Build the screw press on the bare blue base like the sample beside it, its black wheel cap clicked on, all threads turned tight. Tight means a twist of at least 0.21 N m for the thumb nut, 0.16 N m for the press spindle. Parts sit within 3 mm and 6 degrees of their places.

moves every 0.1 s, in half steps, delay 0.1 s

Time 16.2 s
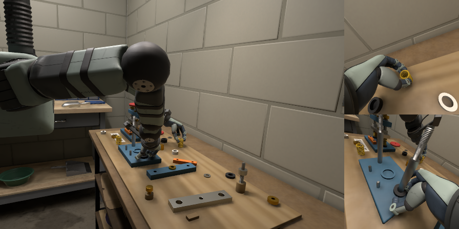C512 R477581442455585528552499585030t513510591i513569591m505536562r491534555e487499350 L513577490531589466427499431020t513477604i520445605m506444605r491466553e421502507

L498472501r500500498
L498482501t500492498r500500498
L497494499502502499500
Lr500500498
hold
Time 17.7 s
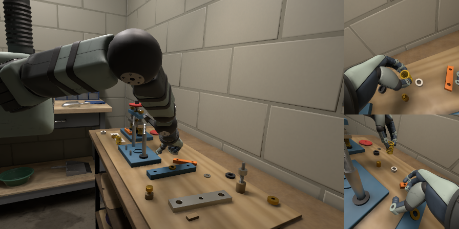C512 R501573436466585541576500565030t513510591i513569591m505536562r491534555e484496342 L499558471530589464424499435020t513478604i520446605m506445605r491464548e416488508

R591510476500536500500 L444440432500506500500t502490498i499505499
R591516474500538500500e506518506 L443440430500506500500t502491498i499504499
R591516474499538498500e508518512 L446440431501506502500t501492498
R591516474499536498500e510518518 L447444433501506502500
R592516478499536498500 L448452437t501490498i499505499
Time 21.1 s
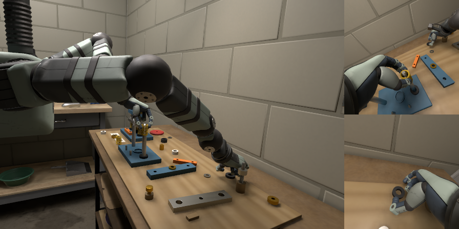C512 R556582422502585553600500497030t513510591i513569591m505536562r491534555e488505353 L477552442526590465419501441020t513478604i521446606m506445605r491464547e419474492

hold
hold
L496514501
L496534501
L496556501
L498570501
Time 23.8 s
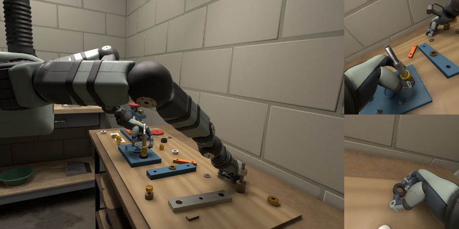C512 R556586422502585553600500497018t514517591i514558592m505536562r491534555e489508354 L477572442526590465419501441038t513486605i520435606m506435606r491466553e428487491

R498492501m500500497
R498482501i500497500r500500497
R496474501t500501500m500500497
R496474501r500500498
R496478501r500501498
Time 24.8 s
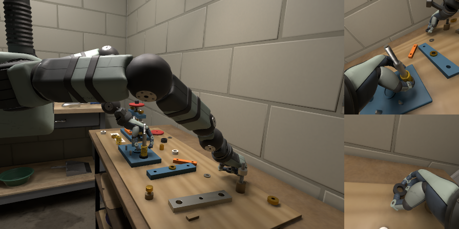C512 R556581422502585553600500497017t514518591i514558592m505536558r491535551e488504353 L477572442526590465419501441038t513486605i520435606m506435606r491466556e428487491

R475486513500496500500 L494472502
R452478522500494500500 L489456510500504500500
R434472530500490500500 L481444519500510500500
R419464541500488500500e494480489 L471432535500516500500
R410458546500486500500 L461428549498522501500
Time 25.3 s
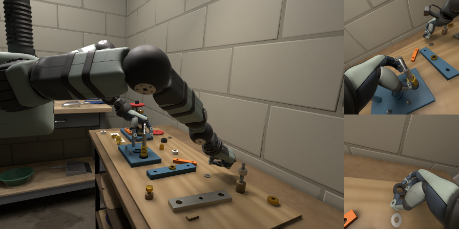C512 R546577427499585553600500503017t514518591i514558592m505536558r491535551e487500351 L475562445524590464416501445038t513486605i520435606m506435606r491466556e422481495

R405456550500484500500 L455430557497528499500
R402458549500484500500 L451434562497532499500
R404458548500486500500 L448434566500532500500
R406458548500486500500 L450434565500532500500e369528575
R406458548500484500500 L451438562498532501500
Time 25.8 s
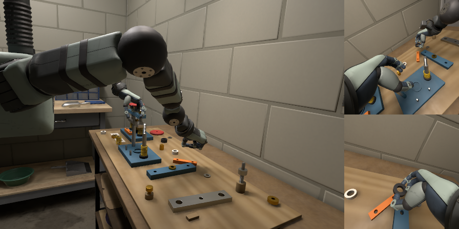C512 R521566440492585553599499516017t514518591i514558592m505536558r491535551e485493351 L463544460514589457405500469038t513486605i520435606m506435606r491466556e393478519

R406458548500484500500 L451446562498530501500
R406458548500484500500 L455468557500528500500
R406458546500486500500 L460496551500526500500
R406460546500486500500e488466548 L466532543500522500500
R408458547500484500500 L472562537500518500500
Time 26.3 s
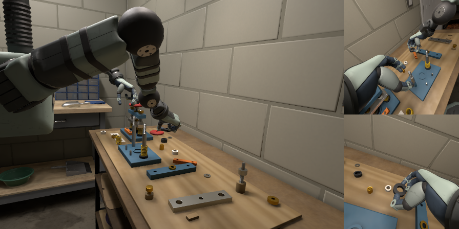C512 R494554454485585551595499531017t514518591i514558592m505536558r491535551e483481362 L450538476502589453400500496038t513486605i520435606m506435606r491466556e364490531

R408458547501484502500 L475582532500516500500
R406458546501484502500 L476592529500516500500
R407462545500486500500 L475596527501514502500
R413468541500486500500 L475594527501514502500
R427482534500488500500 L478584524500514500500
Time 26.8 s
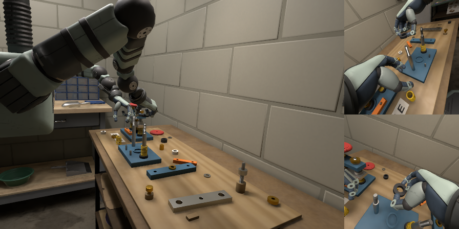C512 R472545466479585548591499542017t514518591i514558592m505536558r491535551e477472374 L444559484495588453400499508038t513486605i520435606m506435606r491466556e359500533

R445494524500490500500 L483572520500512500500
R468506513 L487552513500508500500
R485510505 L492532507
R494508500 L496514501502502499500
hold
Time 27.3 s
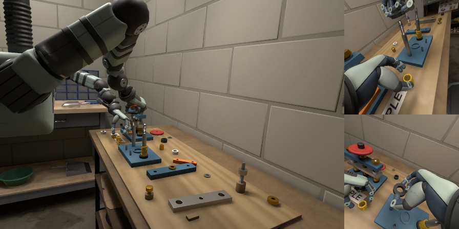C512 R462546471476585547588499547017t514518591i514558592m505536558r491535551e473469384 L441574488492588453401499516038t513486605i520435606m506435606r491466556e358506534

L499498496500500500500
hold
L499498498
hold
R501498496
R502498493
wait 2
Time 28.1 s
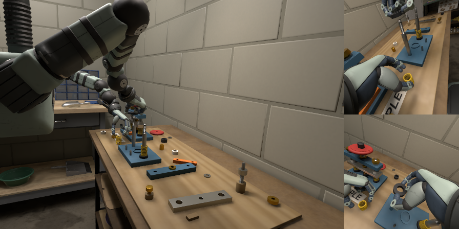C512 R462546471476585547588499547017t514518591i514558592m505536558r491535551e473469384 L441574488492588453401499516038t513486605i520435606m506435606r491466556e358507534

hold
R499508496503500501500e513516500
R499520496
R499538496503500501500
R499552498503500501500
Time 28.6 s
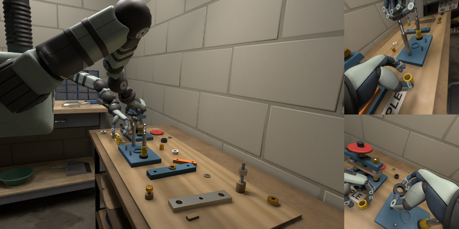C512 R462548471475584548588499547017t514518591i514558592m505536558r491535551e475471384 L441574488492588453401500516038t513486605i520435606m506435606r491466556e358506534

R497548499t501501499
R499536498
R499522496
R499512496
R499504496
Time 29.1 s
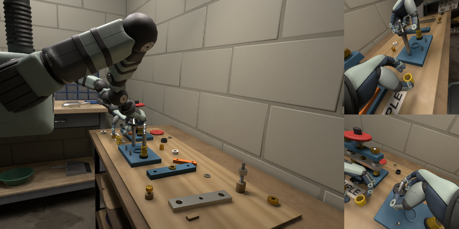C512 R462558471475584548588499547017t515518591i514558592m505536558r491535551e478478388 L441574488492588453401499517038t513486605i520435606m506435606r491466556e358506534

hold
hold
hold
R499516496
R499536496
R499560498
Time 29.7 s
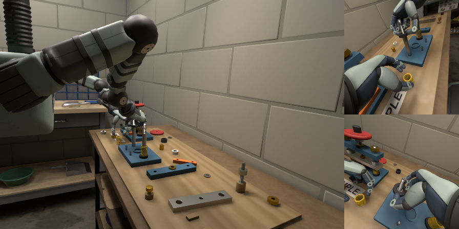C512 R462560471475584549588499547017t515518591i514558592m505536558r491535551e478479389 L441574488492588453401500516038t513486605i520435606m506435606r491466556e358506534

R499576498e523568518
R499578498
R499568496
R499546496
R499524496
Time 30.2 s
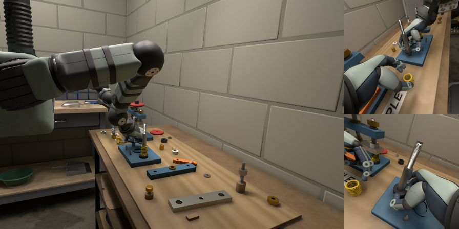C512 R462579471475584548588500547017t515518591i514558592m505536558r491535551e483494393 L441574488492588453401499516038t513486605i520435606m506435606r491466556e358506534

hold
hold
hold
Ri500498499 L499512496e506512500
Rt500501500i500499500 L501524496t500498500i500502500m500503500
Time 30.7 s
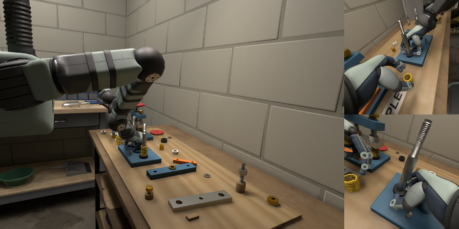C512 R462582471475584549588499547017t515518591i514558592m505536558r491535551e483497394 L441574488492588453401500516038t513486605i520435606m506435606r491466556e358506534

R497496499t500499500i500501500 L499526496t500495500i500506500m500506500
L499516496t500495500
R499496498t500498500i500501500 L499508496t500495500i500506500m500506500
R499494496t500498500i500501500 Lt500495500i500506500m500506500
R499484496t499495500i499505500 Lt500495500i500506500m500506500
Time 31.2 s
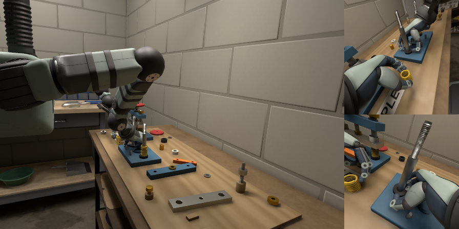C512 R462581471475584548588499547019t515516591i514560592m505536558r491535551e483497394 L441579488492588453401499516027t513481605i520441606m506441606r491466556e359509534

R499472496t499493500i499509499m500500502r500499502 Lt500495500i500506500m500506500
R499450498t498495500m500500503r500499504 Lt500498499i500502499m499502499
R499430498t499498500m500500504 Lt500493498i499503499m499503498r500500499
R499412498r500500503 Lt501488496i499504498m499504497r500500497
R503406497 Lt501487497i499505499m500505498
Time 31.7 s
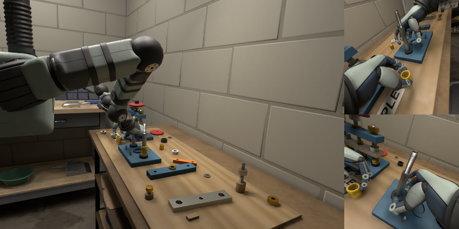C512 R462569471475584549588499547030t513510591i513569591m505536561r491534554e480485391 L441579488492588453401499517020t513479605i520446605m505446605r491466555e359509534

R515420493497500499500 Li499506498m500506498
R530444488 Lr500500498
R549478484495500497500 Lr500500498
R568508478492500496500 Lr500500498
R580528476490498495500e529534459 Lr500500498
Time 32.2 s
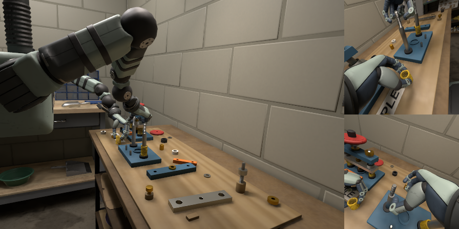C512 R468555469476585547588499547030t513510591i513569591m505536562r491534555e478476382 L441579488492588453401500516019t513478604i520446605m505446605r491466552e359509534

R586540474490498495500
R590546473492500494500 Lr500499498
R587544471492500494500
R578538474492500494500
R567532478492500494500 Lt500488497r500499498
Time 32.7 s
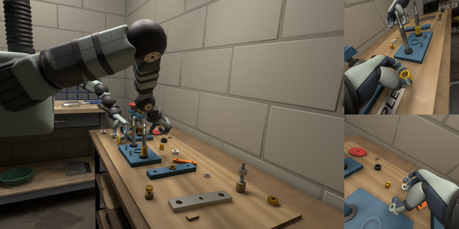C512 R493566461479590538588500548030t513510591i513569591m505536562r491534555e485487372 L441579488492588453401499516019t513478604i520446605m505446605r491465549e359509534

R548524484
R530516488497502499500
R515506493
R505500496499500498500
hold
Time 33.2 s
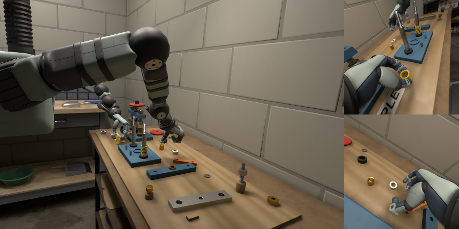C512 R503571459481592535588500547030t513510591i513569591m505536562r491534555e486489371 L441579488492588453401499516019t512478604i520446605m505446605r491464547e359508534

R497498499
hold
hold
R497498499 L501498496
hold
R497498499 L501500496
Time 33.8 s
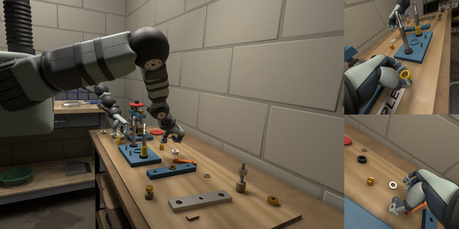C512 R503571459482592535588500548030t513510591i513569591m505536562r491534555e486489371 L441579488492588453401499516019t512478604i520446605m505446605r491464547e360508534

hold
hold
hold
Rt500500501i500500502m500500501 L499498498
Rt501497506i501505508m500501510
Rt501490511i502513512m499511528
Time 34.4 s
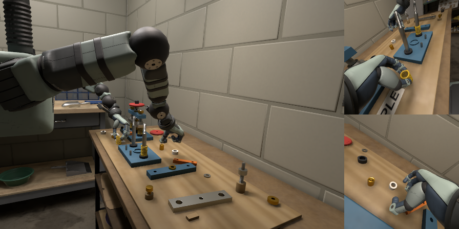C512 R502571459482592535588500548031t513510592i513569593m505536563r491534555e486489372 L441579488492588453401499516019t512478604i520446605m505446605r491464547e360508534

Rt502484511i504517510m499535539
Rt500484506i506513504m500546530
Rt499491502i505505501m501538515
Rt498496500i503501500m501524503
Rt499498500m501511500
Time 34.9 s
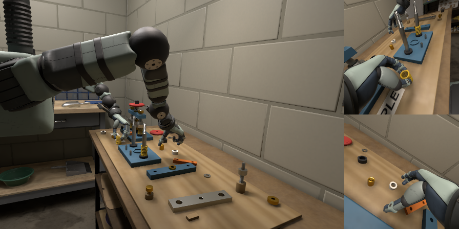C512 R502571459482592535588500548080t514491604i519589604m505582606r491534555e486489372 L441579488492588453401499516019t512478604i520446605m505446605r491464547e360508534

hold
Rt500502501i500498501m500499500
R499496498m500497500
hold
hold
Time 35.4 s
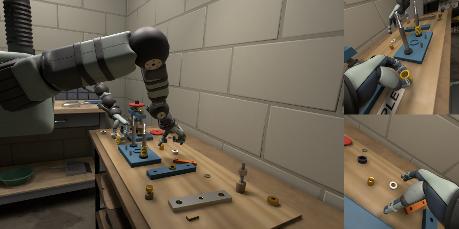C512 R503571459482592535588500548080t513491604i520587605m505588606r491534555e486489372 L441579488492588453401499516019t512478604i520446605m505446605r491464547e360508534

hold
L499488498
L497478499
L499472496
L499472496
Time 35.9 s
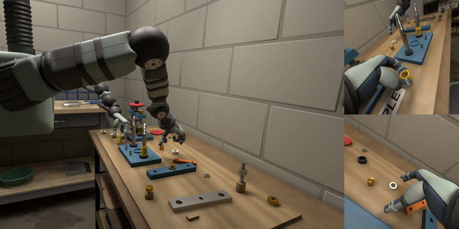C512 R503571459482592535588500548080t513492604i520587605m505587606r491534555e486489372 L441577488492588453401500516019t512478604i520446605m505446605r491464547e359507534

L499482498
hold
hold
R502500493497494499500 L499486498
R508500487494484496500t500503500i500499500 L499472496
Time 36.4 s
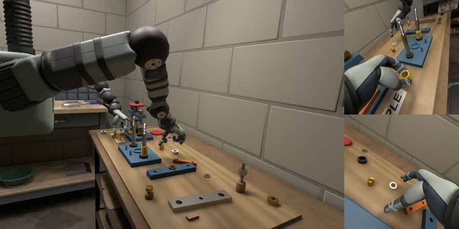C512 R503571459482592535588500548080t513492604i520587605m505587606r491534555e486489372 L441574488492588453401499517019t512478604i520446605m505446605r491464547e358507534

R518500479489472493500t500506500i500496500m500496499 L504450492
R524502471486462488500t500509500i500493500m500492499 L510434486
R531504465482450483500t499510500i501491500m500490500 L522422478
R534506462480442479500t499511500i501490500m500490500e500502487 L534416470
R535506459482440477500t500511500i500490500m500489500 L546414460
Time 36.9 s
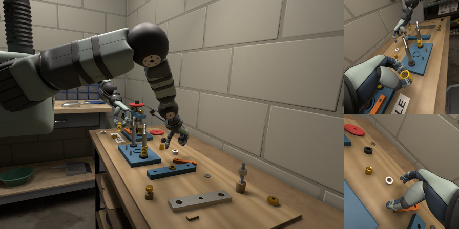C512 R508572452483597516567499574061t513503604i520577605m505578605r491534555e486487367 L444558485492588453401500516019t512478604i520446605m505446605r491464547e361500533

R533510460486442477500t500511500i500489500m500489500 L552418453
R529512465489450478500t500507500i500489500m500489500 L553426451
R522518472492460482500i500495500m500495500 L552434453e565462485
R511516482496474487500t500503500i500495500m500495500 L542454461
R505516490498486494500t500503500 L530474471
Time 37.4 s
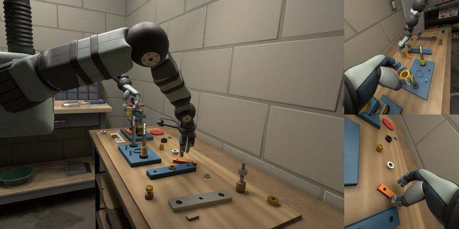C512 R516575443497600501531500595036t512515605i520563606m505564605r491534555e486488366 L457541475492588454401499516019t512478604i520446605m505446605r491464547e373490530

Rt500501500i500498500m500499500 L517494482
Rt501506499i500496499m500497499r500500499 L508504491
R497498499501500497500t501500500i500499500m501500500r501500500
Rt500504500i500498500m500498500r500500499
R497498499t500499500i500501500m500500501r500500501
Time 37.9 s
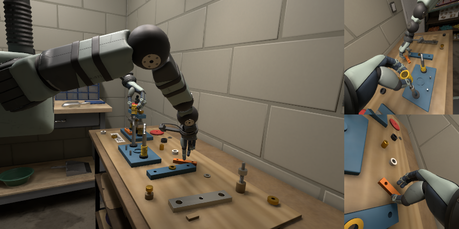C512 R517577442500600500525500597027t513519604i520559605m505560605r492534555e486489366 L462539470492588454401499516019t512478604i520446605m505446605r491464547e379487528

hold
hold
L497504499503500497500
L497510499506500494500
L497524499508500493500
L497536499507500496500
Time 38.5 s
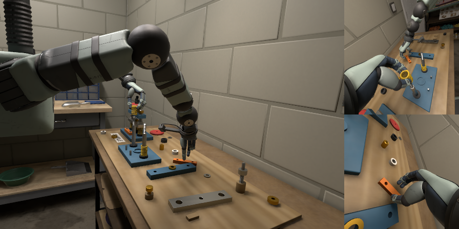C512 R517577442500600501525499597029t513518604i520560605m505560606r492534556e486489366 L462540470493589455401501516019t512478604i520446605m505446605r491464547e379488529

L497544499
L497544499501500497500
L497536499
L497522499
L497512499
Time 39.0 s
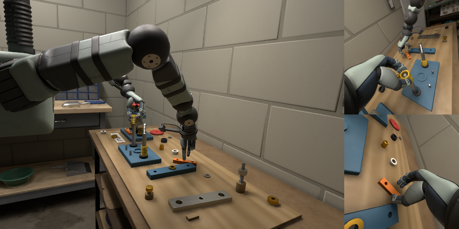C512 R517577442500600501525499597029t513518604i520560605m505560606r492534556e486489366 L462550471496591458401503517019t512478604i520446605m505446605r491464547e380492530

L497510497
hold
L497508499501500502500
hold
hold
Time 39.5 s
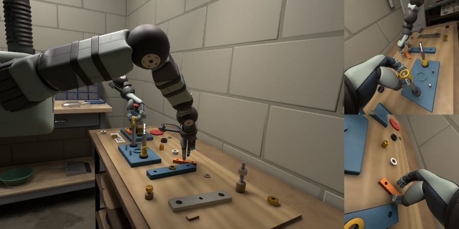C512 R517577442500600501525499597029t513518604i520560605m505560606r492534556e486489366 L462552470496591458401504516019t513477604i520445605m505446605r491464547e381492530

L496502499
L496498499
L496496499
L496494499
hold
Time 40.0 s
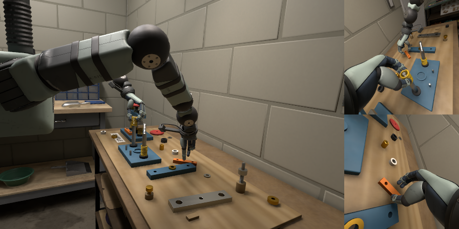C512 R517577442500600501525499597029t513518604i520560605m505560606r492534556e486489366 L462552470496591459401503516019t512478604i520445605m505446605r491464547e381492530

hold
hold
hold
L497498499500500494500
L496498499500500487500
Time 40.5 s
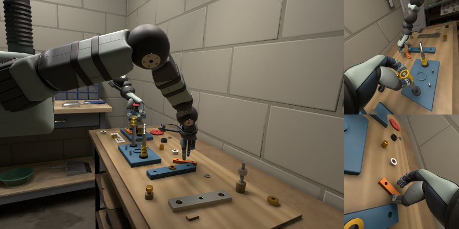C512 R517577442500600501525499597029t513518604i520560605m505560606r492534556e486489366 L462551470497591458401504517019t512478604i520445605m505446605r491464547e380492530

L495502497499500485500
L495506497498500488500
L497508499
L497510499
hold
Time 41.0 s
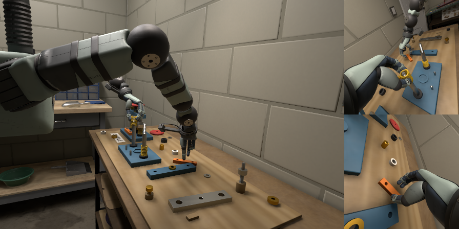C512 R517577442500600501525499597029t513518604i520560605m505560606r492534556e486489366 L462552470505590457402513516019t513477604i520445605m505446605r491464547e377495531

hold
hold
L498504501
L498500501
L497496499
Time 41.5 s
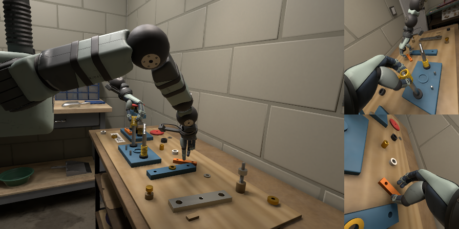C512 R517577442500600501525499597029t513518604i520560605m505560606r492534556e486489366 L462552470505590457402513517019t513477604i520445605m505446605r491464547e377495531

L497494499
hold
hold
hold
L497498499501500496500
L497500499501500491500
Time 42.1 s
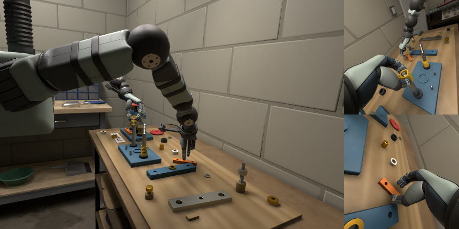C512 R517577442500600501525499597029t513518604i520560605m505560606r492534556e486489366 L462551470504590458402512516019t512478604i520445605m505446605r491464547e377495531

L497504499
L497506499499500496500
L497508499
L497510499
hold
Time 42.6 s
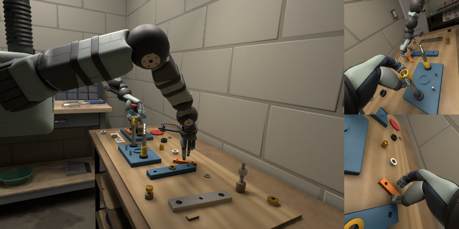C512 R517577442500600501525499597029t513518604i520560605m505560606r492534556e486489366 L462552470509590457403517516019t513477604i520445605m505446605r491464547e376496532

Lt499489497i499508498r500499500
hold
hold
L497502499
L497500499
L497498499
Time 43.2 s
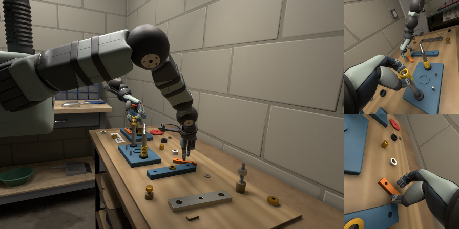C512 R517577442500600501525499597029t513518604i520560605m505560606r492534556e486489366 L462552470509590457403517516019t513477604i520445605m505446605r491464547e376496532

L497496499
L497496499
hold
hold
L497500499501500497500
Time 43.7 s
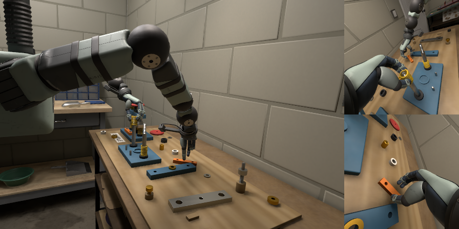C512 R517577442500600501525499597029t513518604i520560605m505560606r492534556e486489366 L462551470508590457403517516019t511478604i520446605m505446605r491464547e376496532

L497504499503500495500
L497506499
L497508499
hold
L497508499
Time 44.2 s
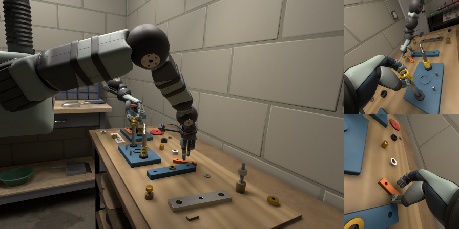C512 R517577442501600501525499597029t513518604i520560605m505560606r492534556e486489366 L462552470511590458403519517019t511478604i520446605m505446605r491464547e375497532

hold
hold
L496504499
hold
L496504501t502489497
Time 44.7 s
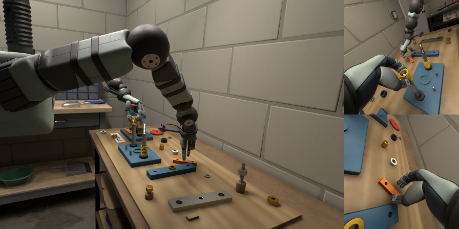C512 R517577442500600501525499597029t513518604i520560605m505560606r492534556e486489366 L462552470511590458403519517019t512478604i520446605m505446605r491464547e375497532

L494504502
hold
L496508499
hold
hold
